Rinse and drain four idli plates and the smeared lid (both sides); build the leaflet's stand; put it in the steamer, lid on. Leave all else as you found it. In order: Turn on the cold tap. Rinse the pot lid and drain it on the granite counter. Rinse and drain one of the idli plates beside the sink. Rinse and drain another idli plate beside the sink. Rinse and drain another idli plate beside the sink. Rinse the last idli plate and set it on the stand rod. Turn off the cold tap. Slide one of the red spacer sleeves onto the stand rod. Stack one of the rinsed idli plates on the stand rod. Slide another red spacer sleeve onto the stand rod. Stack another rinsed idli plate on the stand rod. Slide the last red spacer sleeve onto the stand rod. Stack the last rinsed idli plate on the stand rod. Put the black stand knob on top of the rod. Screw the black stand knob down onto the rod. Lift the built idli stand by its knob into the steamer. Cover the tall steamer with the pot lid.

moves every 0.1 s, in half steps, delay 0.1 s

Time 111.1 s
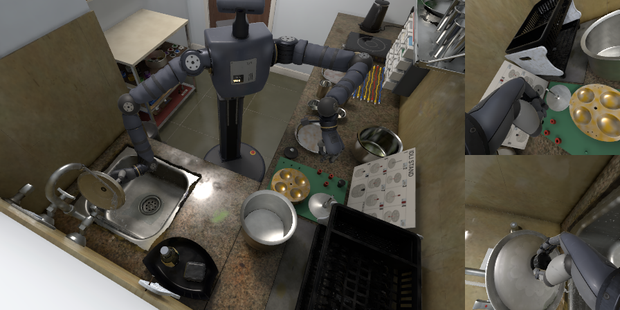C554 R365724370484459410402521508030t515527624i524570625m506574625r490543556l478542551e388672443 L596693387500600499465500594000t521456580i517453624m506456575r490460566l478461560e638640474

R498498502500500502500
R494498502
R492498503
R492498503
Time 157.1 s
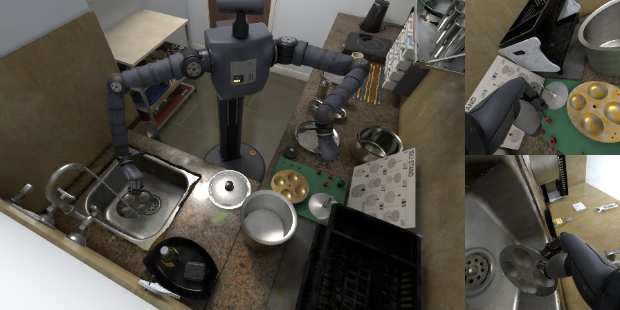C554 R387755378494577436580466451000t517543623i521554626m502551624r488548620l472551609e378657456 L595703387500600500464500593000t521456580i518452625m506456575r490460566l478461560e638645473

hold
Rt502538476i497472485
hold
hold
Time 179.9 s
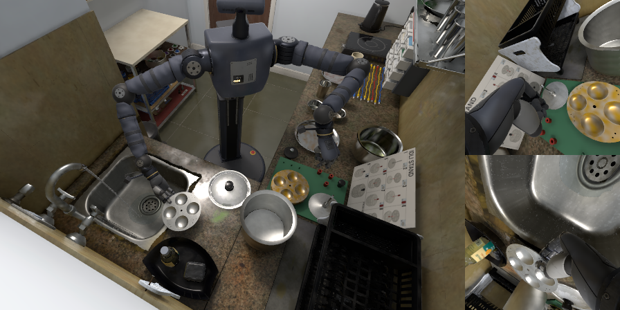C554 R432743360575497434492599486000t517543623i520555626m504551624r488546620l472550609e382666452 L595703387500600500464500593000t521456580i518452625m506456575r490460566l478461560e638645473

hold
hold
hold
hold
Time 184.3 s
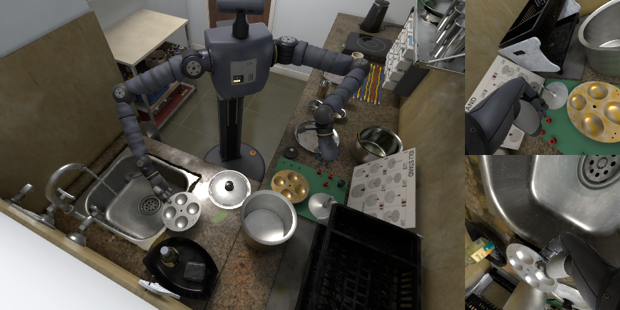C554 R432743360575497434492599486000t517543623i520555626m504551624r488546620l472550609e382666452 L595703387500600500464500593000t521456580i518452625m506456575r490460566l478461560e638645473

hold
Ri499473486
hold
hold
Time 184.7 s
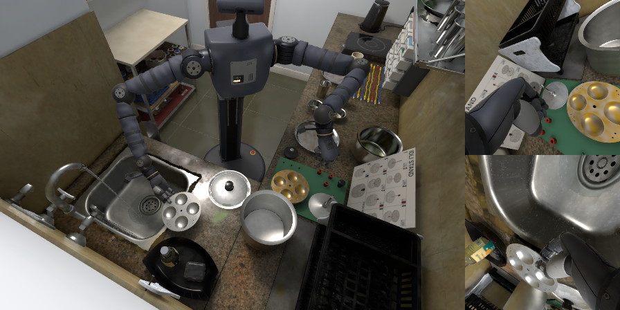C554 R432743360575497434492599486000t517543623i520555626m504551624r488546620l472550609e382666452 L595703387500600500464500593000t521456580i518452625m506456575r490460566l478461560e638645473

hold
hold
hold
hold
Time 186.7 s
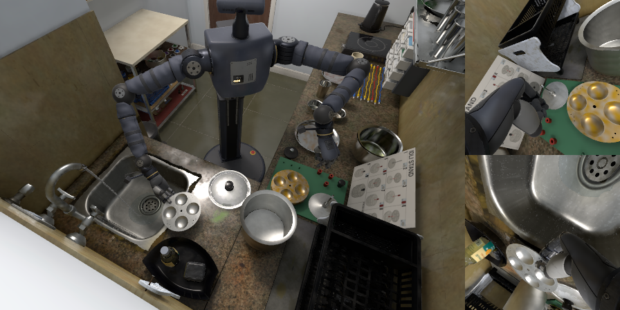C554 R432743360575497434492599486000t517543623i521555626m504551624r488546620l472550609e382666452 L595703387500600500464500593000t521456580i518452625m506456575r490460566l478461560e638645473

hold
hold
hold
hold
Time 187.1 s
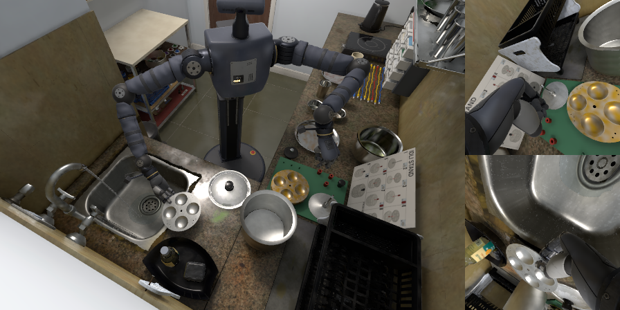C554 R432743360575497434492599486000t517543623i521555626m504551624r488546620l472550609e382666452 L595703387500600500464500593000t521456580i518452625m506456575r490460566l478461560e638645473

Rt504541473i498474487m501492496
hold
hold
Ri498473486m500491495
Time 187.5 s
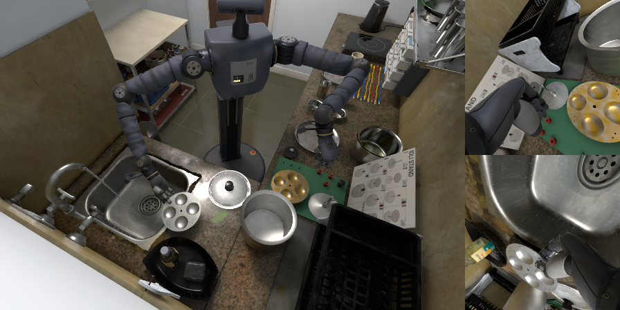C554 R432743360575497434492599486000t518543623i521555626m505551624r488546620l472550609e382666452 L595703387500600500464500593000t521456580i518452625m506456575r490460566l478461560e638645473

hold
hold
hold
hold
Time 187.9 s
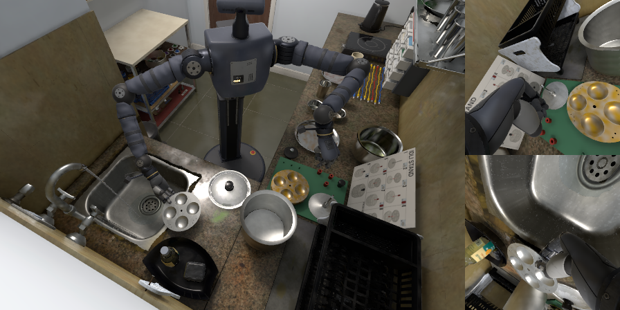C554 R432743360575497434492599486000t518543623i520555626m504551624r488546620l472550609e382666452 L595703387500600500464500593000t521456580i518452625m506456575r490460566l478461560e638645473

hold
hold
hold
hold
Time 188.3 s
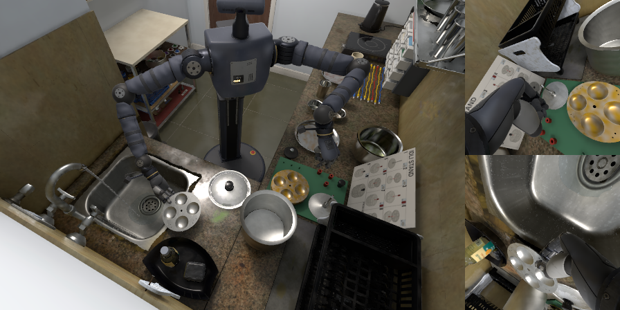C554 R432743360575497434492599486000t518543623i520555626m504551624r488546620l472550609e382666452 L595703387500600500464500593000t521456580i518452625m506456575r490460566l478461560e638645473

hold
hold
hold
hold
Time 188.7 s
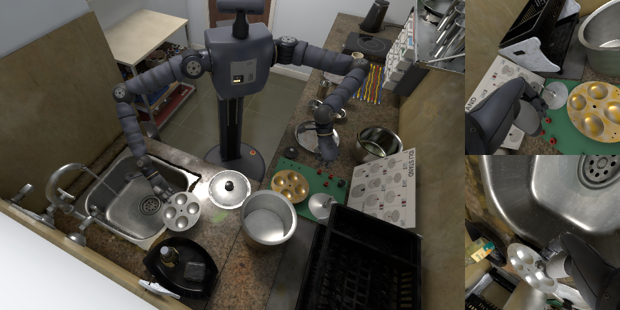C554 R432743360575497434492599486000t518543623i520555626m504551624r488546620l472550609e382666452 L595703387500600500464500593000t521456580i518452625m506456575r490460566l478461560e638645473

hold
hold
hold
hold
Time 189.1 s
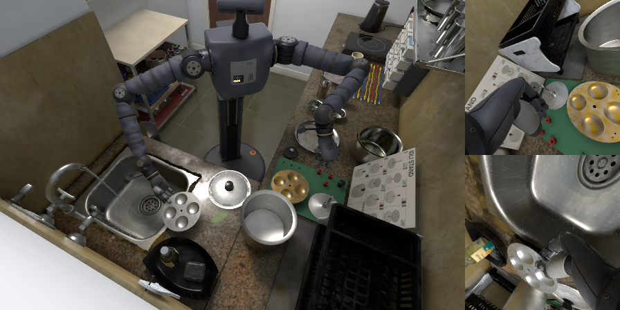C554 R432743360575497434492599486000t518543623i520555626m504551624r488546620l472550609e382666452 L595703387500600500464500593000t521456580i518452625m506456575r490460566l478461560e638645473

hold
hold
hold
hold
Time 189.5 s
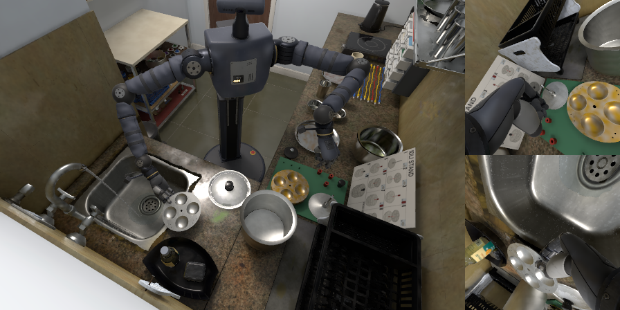C554 R432743360575497434492599486000t518543623i520555626m504551624r488546620l472550609e382666452 L595703387500600500464500593000t521456580i518452625m506456575r490460566l478461560e638645473

hold
Rt502540473m501492496r501498499
hold
hold
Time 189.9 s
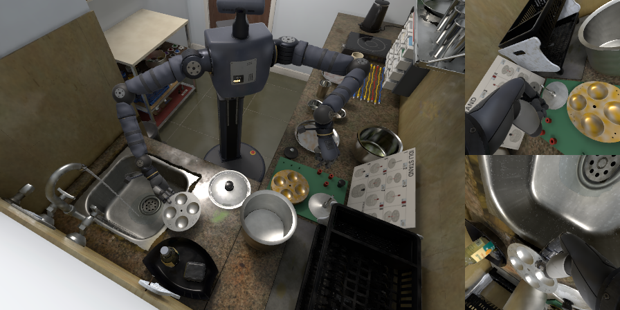C554 R432743360575497434492599486000t518543623i520555626m505551624r489546620l472550609e382666452 L595703387500600500464500593000t521456580i518452625m506456575r490460566l478461560e638645473

Rm500491495r500499500
hold
hold
hold
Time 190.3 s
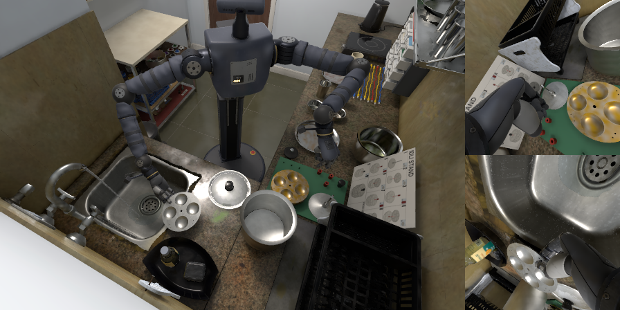C554 R432743360575497434492599486000t518543623i520555626m504551624r489546621l472550609e382666452 L595703387500600500464500593000t521456580i518452625m506456575r490460566l478461560e638645473

hold
Rm500492495r500497499
hold
hold
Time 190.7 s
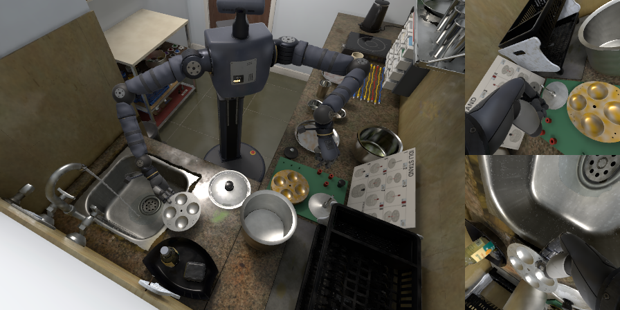C554 R432743360575497434492599486000t517543623i520555626m503550623r488546621l472550609e382666452 L595703387500600500464500593000t521456580i518452625m506456575r490460566l478461560e638645473

Ri499473486m502495498r501497498
hold
hold
Rt503540473m501492495
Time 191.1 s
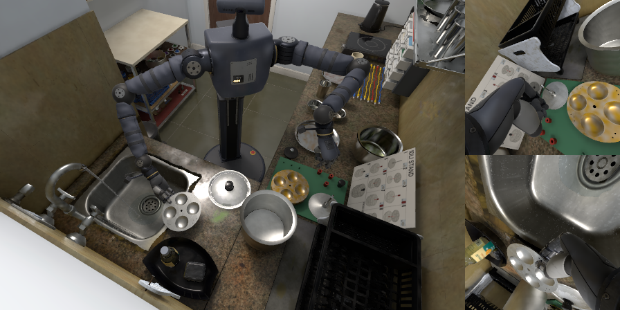C554 R432743360575497434492599486000t517543623i520555626m504551624r489546621l472550609e382666452 L595703387500600500464500593000t521456580i518452625m506456575r490460566l478461560e638645473

hold
Rm500491495r500498499
hold
hold
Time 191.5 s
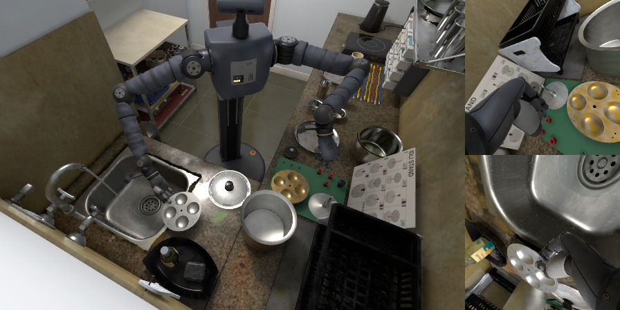C554 R432743360575497434492599486000t517543623i520555626m504551624r488547621l472550609e382666452 L595703387500600500464500593000t521456580i518452625m506456575r490460566l478461560e638645473

Rm501493496r501497499
hold
hold
hold
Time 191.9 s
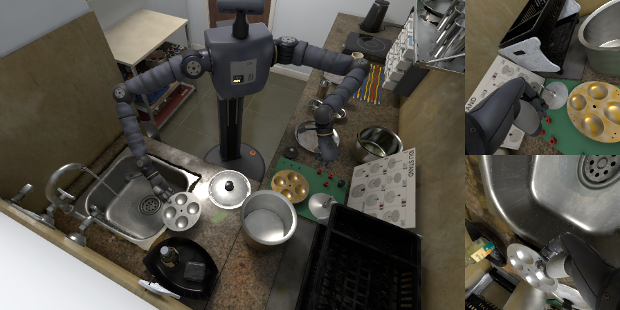C554 R432743360575497434492599486000t518543623i521555626m504551624r489547621l472550609e382666452 L595703387500600500464500593000t521456580i518452625m506456575r490460566l478461560e638645473

hold
hold
hold
hold
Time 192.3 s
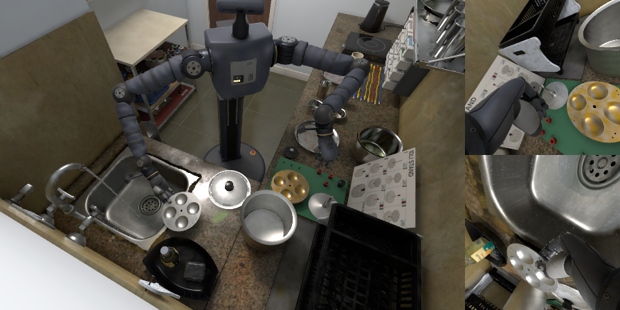C554 R432743360575497434492599486000t518543623i521555626m504551624r489547621l472550609e382666452 L595703387500600500464500593000t521456580i518452625m506456575r490460566l478461560e638645473

hold
hold
hold
hold
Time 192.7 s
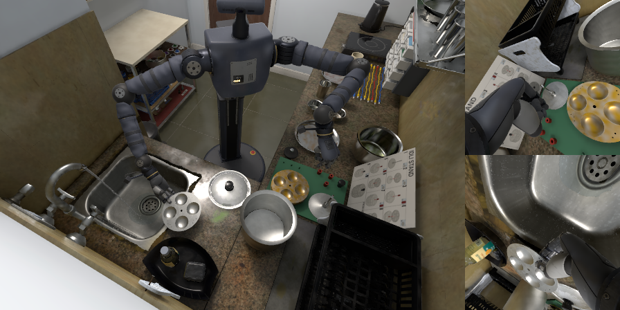C554 R432743360575497434492599486000t518543623i521555626m504551624r489547621l472550609e382666452 L595703387500600500464500593000t521456580i518452625m506456575r490460566l478461560e638645473

hold
hold
hold
hold
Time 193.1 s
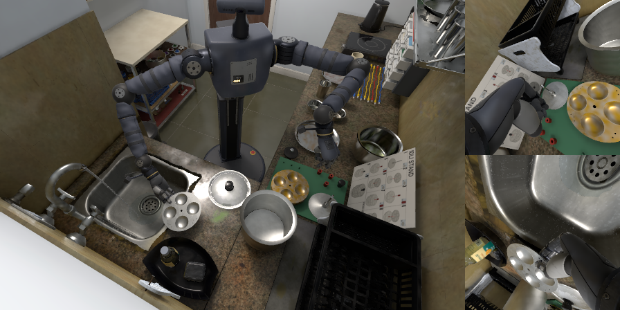C554 R432743360575497434492599486000t518543623i521555626m504551624r489547621l472550609e382666452 L595703387500600500464500593000t521456580i518452625m506456575r490460566l478461560e638645473

hold
hold
hold
hold
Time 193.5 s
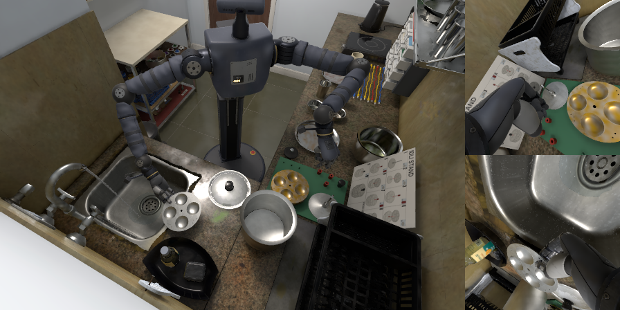C554 R432743360575497434492599486000t518543623i521555626m504551624r489547621l472550609e382666452 L595703387500600500464500593000t521456580i518452625m506456575r490460566l478461560e638645473

hold
hold
hold
hold
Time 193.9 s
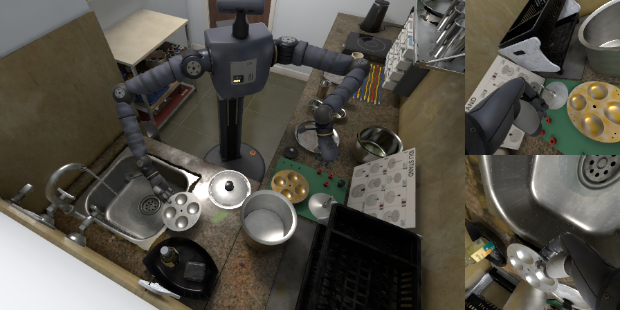C554 R432743360575497434492599486000t518543623i521555626m504551624r489547621l472550609e382666452 L595703387500600500464500593000t521456580i518452625m506456575r490460566l478461560e638645473

hold
hold
hold
hold
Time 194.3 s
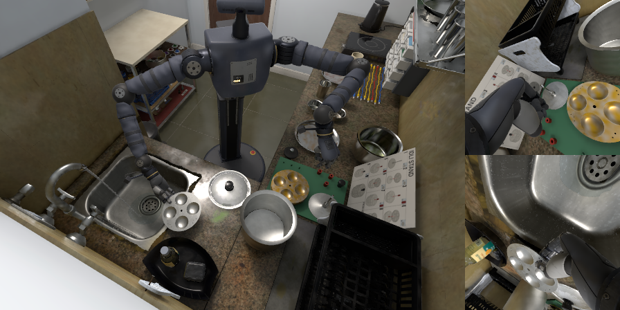C554 R432743360575497434492599486000t518543623i521555626m504551624r489547621l472550609e382666452 L595703387500600500464500593000t521456580i518452625m506456575r490460566l478461560e638645473

hold
hold
hold
hold
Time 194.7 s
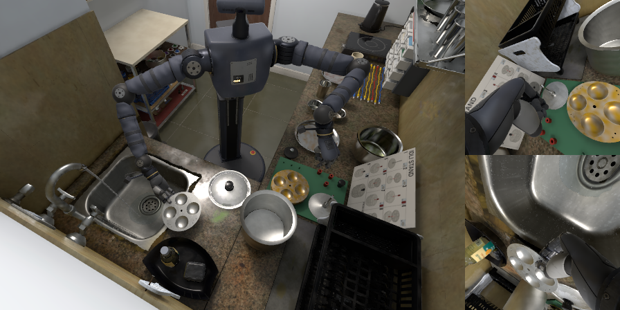C554 R432743360575497434492599486000t518543623i521555626m504551624r489547621l472550609e382666452 L595703387500600500464500593000t521456580i518452625m506456575r490460566l478461560e638645473

hold
hold
hold
hold
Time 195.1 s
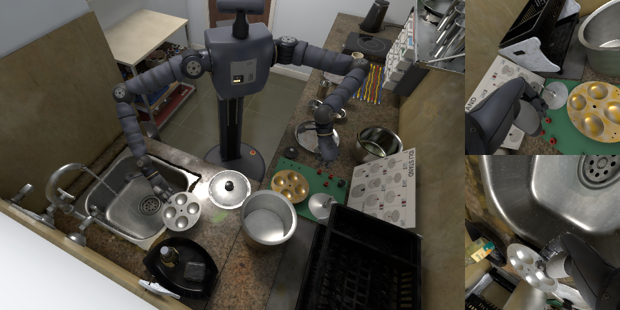C554 R432743360575497434492599486000t518543623i521555626m504551624r489547621l472550609e382666452 L595703387500600500464500593000t521456580i518452625m506456575r490460566l478461560e638645473

hold
hold
hold
hold
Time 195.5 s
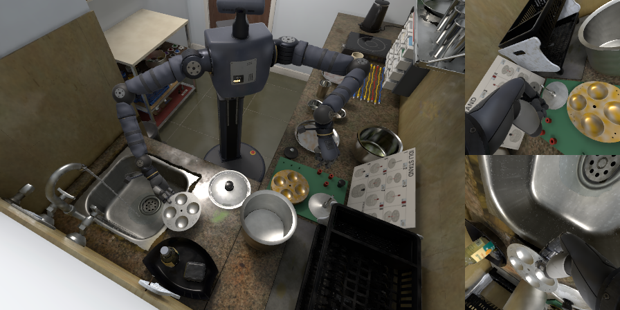C554 R432743360575497434492599486000t518543623i521555626m504551624r489547621l472550609e382666452 L595703387500600500464500593000t521456580i518452625m506456575r490460566l478461560e638645473

hold
hold
hold
hold
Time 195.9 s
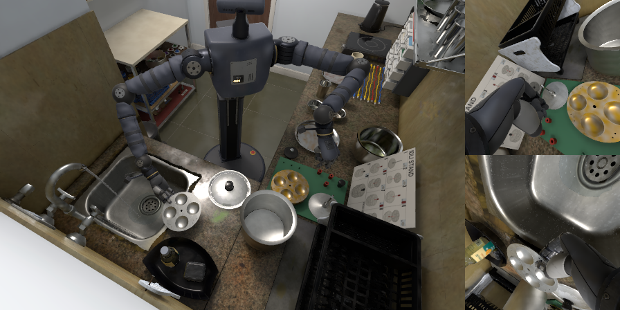C554 R432743360575497434492599486000t518543623i521555626m504551624r489547621l472550609e382666452 L595703387500600500464500593000t521456580i518452625m506456575r490460566l478461560e638645473

hold
hold
hold
hold
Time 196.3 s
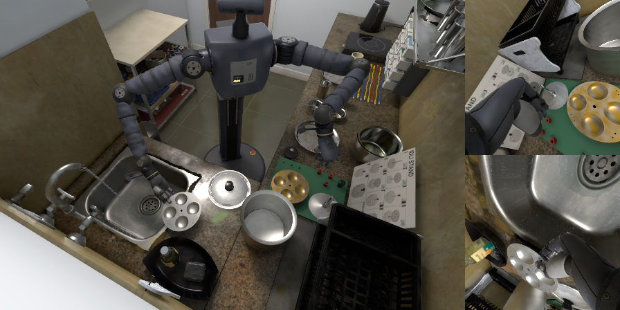C554 R432743360575497434492599486000t518543623i521555626m504551624r489547621l472550609e382666452 L595703387500600500464500593000t521456580i518452625m506456575r490460566l478461560e638645473

Rt504540474i498474487m501493497r500496498
hold
hold
Rt503540473m500491495r501495497
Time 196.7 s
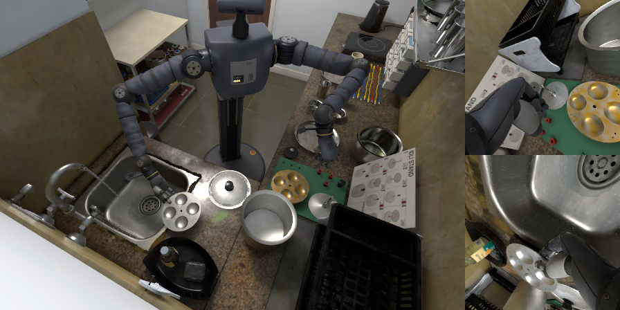C554 R432743360575497434492599486000t518543623i522555626m505551624r488546621l472550609e382666452 L595703387500600500464500593000t521456580i518452625m506456575r490460566l478461560e638645473

hold
hold
Rm501494497r500496498
hold
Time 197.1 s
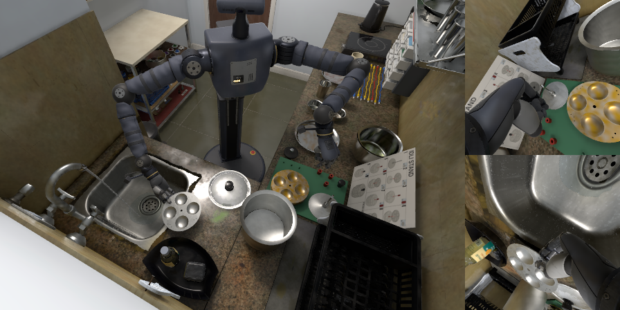C554 R432743360575497434492599486000t518543623i522555626m503551624r489546620l472550609e382666452 L595703387500600500464500593000t521456580i518452625m506456575r490460566l478461560e638645473

hold
Rr501495497
hold
hold
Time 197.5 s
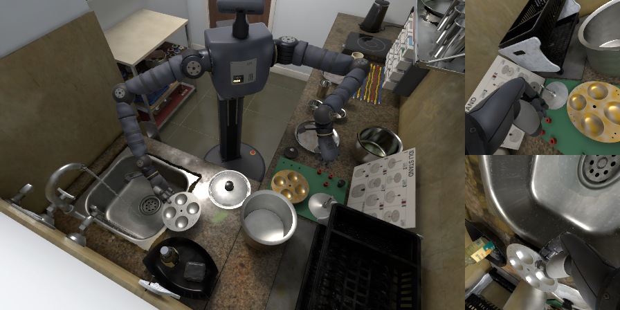C554 R432743360575497434492599486000t518543623i522555626m504551624r488546620l472550609e382666452 L595703387500600500464500593000t521456580i518452625m506456575r490460566l478461560e638645473

hold
hold
hold
hold
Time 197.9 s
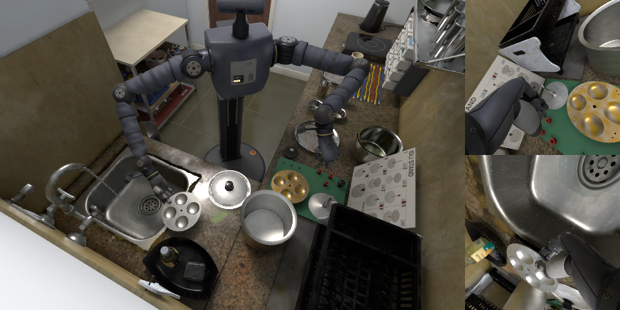C554 R432743360575497434492599486000t518543623i522555626m504551624r488546620l472550609e382666452 L595703387500600500464500593000t521456580i518452625m506456575r490460566l478461560e638645473

hold
hold
hold
hold
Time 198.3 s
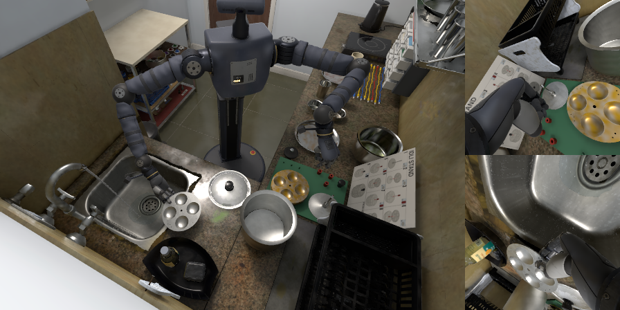C554 R432743360575497434492599486000t518543623i522555626m504551624r488546620l472550609e382666452 L595703387500600500464500593000t521456580i518452625m506456575r490460566l478461560e638645473

hold
hold
hold
hold
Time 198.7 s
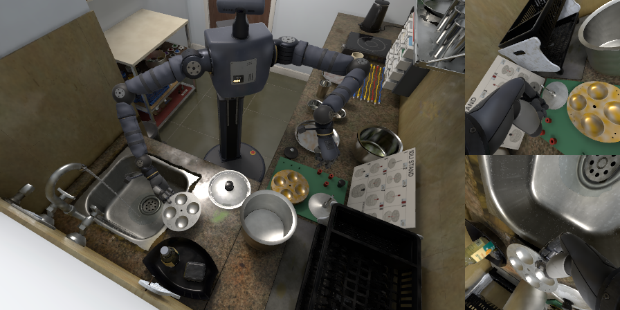C554 R432743360575497434492599486000t518543623i522555626m504551624r488546620l472550609e382666452 L595703387500600500464500593000t521456580i518452625m506456575r490460566l478461560e638645473

hold
hold
hold
hold
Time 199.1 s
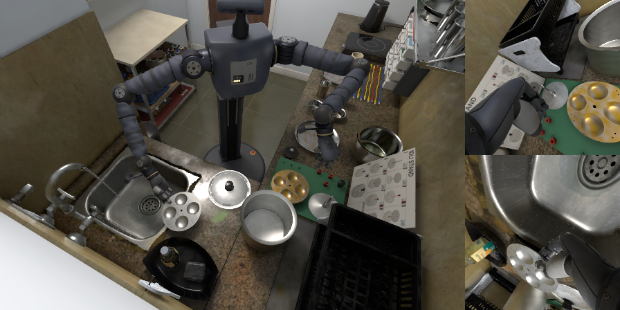C554 R432743360575497434492599486000t518543623i522555626m504551624r488546620l472550609e382666452 L595703387500600500464500593000t521456580i518452625m506456575r490460566l478461560e638645473

hold
R500500502498500500500
R498506506493504511500
R497512512487508521500
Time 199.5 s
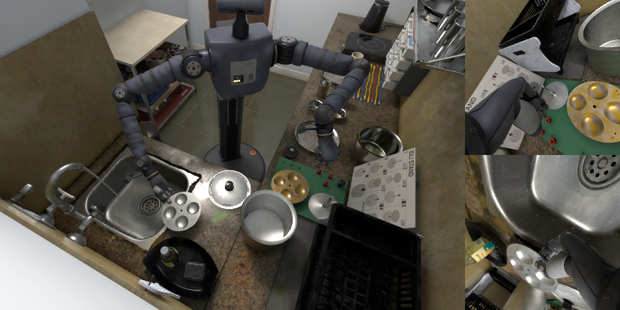C554 R432744360575498434489598484000t518543623i522555626m504551624r488546620l472550609e381667453 L595703387500600500464500593000t521456580i518452625m506456575r490460566l478461560e638645473

R497514514492506523500
R499512510499504518500
R502510502503502514500
R504514500509500511500
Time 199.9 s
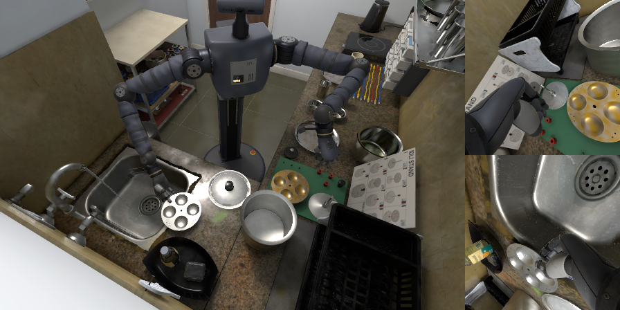C554 R431747362572507431474595483000t518543623i522555626m504551624r488546620l472550609e381668456 L595703387500600500464500593000t521456580i518452625m506456575r490460566l478461560e638645473

R504514498511500511500
R498510498509502511500
R496506502507500508500m501493496
hold
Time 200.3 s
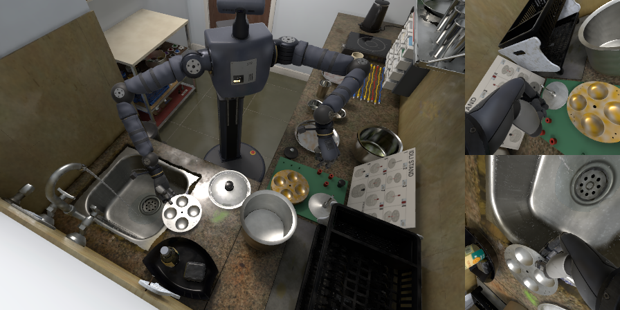C554 R432750362571517432467594489000t518543623i522555626m504551624r488546620l472550609e382664450 L595703387500600500464500593000t521456580i518452625m506456575r490460566l478461560e638645473

hold
Rm500491495
R500500500
hold
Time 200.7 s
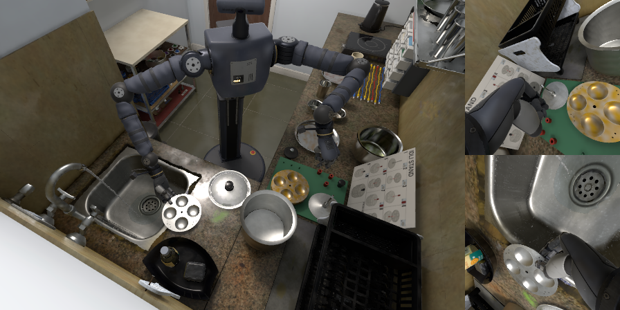C554 R431750362571517432467594489000t518543623i522555626m504551624r488546620l472550609e382663450 L595703387500600500464500593000t521456580i518452625m506456575r490460566l478461560e638645473

Rm501493496
hold
hold
hold
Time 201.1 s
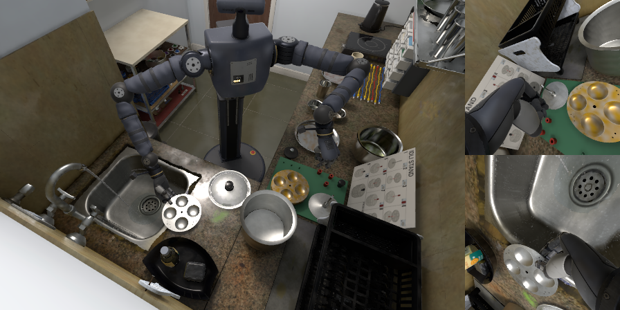C554 R431750362571517432467594489000t518543623i522555626m504551624r488546620l472550609e382663450 L595703387500600500464500593000t521456580i518452625m506456575r490460566l478461560e638645473

Rm500491495
hold
Rm501492496
Rm501495498
